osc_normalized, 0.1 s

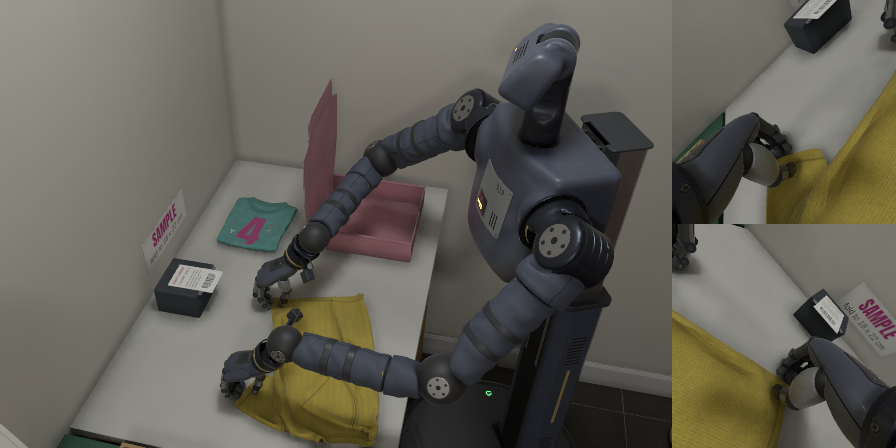R 551 -197 16, 0 0 -100, 99 -14 0, 15, tips 15 32 124, 21 61 125, 4 61 125, -13 61 121, -28 63 109. L 642 42 16, 0 0 -100, -87 50 0, 16, tips 15 -29 125, 21 -61 126, 4 -61 125, -13 -59 122, -28 -62 110. Base. Camera 639 1026 1264, -15 -76 -63, -98 19 0

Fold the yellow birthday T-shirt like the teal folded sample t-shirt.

[0.000, 0.000, 0.000, 0.000, 0.000, 0.000, 0.86, 0.000, 0.000, 0.000, 0.000, -0.008, 0.000, 0.000, -0.006, 0.000, 0.000, -0.010, 0.000, 0.006, -0.008, 0.000, 0.000, 0.000, 0.000, 0.000, 0.000, 0.000, 0.87, 0.000, -0.009, 0.000, 0.000, 0.018, 0.000, 0.000, 0.008, 0.000, 0.000, 0.010, 0.000, -0.001, 0.012, 0.000, 0.000, 0.000, 0.000]
